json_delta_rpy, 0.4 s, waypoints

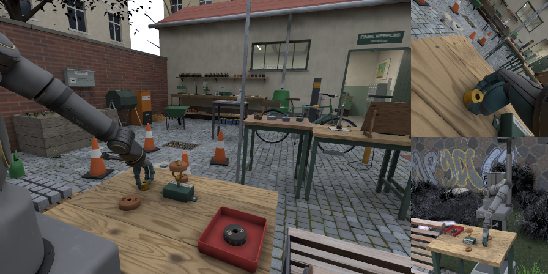R 520 148 18, 0 1 -100, 100 5 0, 28, tips 13 17 104, 18 57 106, 3 58 105. Base. Camera 0 -298 361, 90 36 -25, 38 -92 2

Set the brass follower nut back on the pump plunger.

{"arm": {"position": {"x": -0.1, "y": -2.1, "z": 19.8}, "rotation": {"roll": -0.1, "pitch": 0.0, "yaw": 1.5}, "grip": 0.13, "thumb": {"thumb_x": 0.8, "thumb_y": 11.0, "thumb_z": -1.8}, "index": {"index_x": -0.6, "index_y": -7.0, "index_z": -2.0}, "middle": {"middle_x": 0.0, "middle_y": -2.1, "middle_z": -0.8}}, "base": {"forward": 0.2, "left": 0.0, "turn_left": 0.0}}
